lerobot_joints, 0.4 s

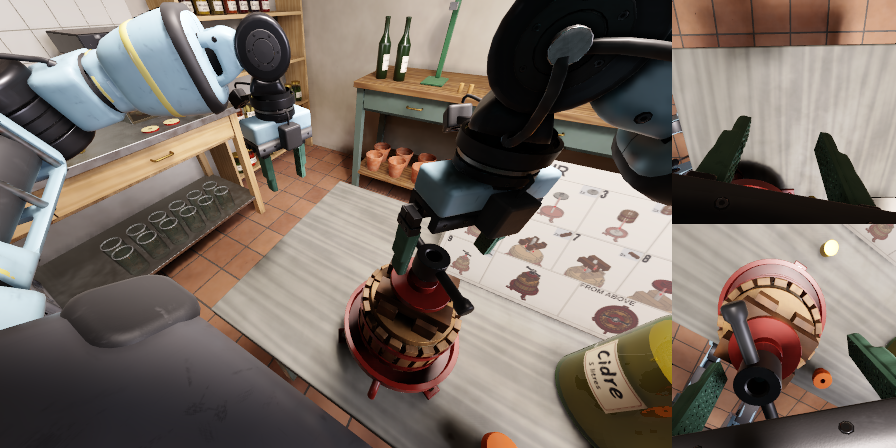R joints 141 12 -83 98 -71 98 44, 431 10 260, 0 0 -100, 70 -71 0, 110. L joints 144 58 -95 104 103 -99 -58, 499 320 231, 0 0 -100, 97 -25 0, 59. Torso joints 311. Base. Head 30 45. Camera 214 40 484, 61 35 -71, 50 -87 0
{"right_j1.pos": 140.9, "right_j2.pos": 11.8, "right_j3.pos": -83.2, "right_j4.pos": 98.1, "right_j5.pos": -71.4, "right_j6.pos": 97.8, "right_j7.pos": 43.8, "right_grip.pos": 100, "left_j1.pos": 143.9, "left_j2.pos": 58.1, "left_j3.pos": -95.4, "left_j4.pos": 104.0, "left_j5.pos": 103.3, "left_j6.pos": -99.0, "left_j7.pos": -58.3, "left_grip.pos": 54, "t1.pos": 311.2, "forward.pos": 0.0, "left.pos": 0.0, "turn_left.pos": 0.0, "pan.pos": 30.1, "tilt.pos": 45.0}

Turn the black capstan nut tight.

{"right_j1.pos": 139.3, "right_j2.pos": 13.4, "right_j3.pos": -84.3, "right_j4.pos": 89.7, "right_j5.pos": -74.4, "right_j6.pos": 99.5, "right_j7.pos": 33.5, "right_grip.pos": 100, "left_j1.pos": 143.9, "left_j2.pos": 58.0, "left_j3.pos": -95.4, "left_j4.pos": 104.0, "left_j5.pos": 103.3, "left_j6.pos": -99.1, "left_j7.pos": -58.2, "left_grip.pos": 54, "t1.pos": 311.2, "forward.pos": 0.0, "left.pos": 0.0, "turn_left.pos": 0.0, "pan.pos": 30.1, "tilt.pos": 45.0}
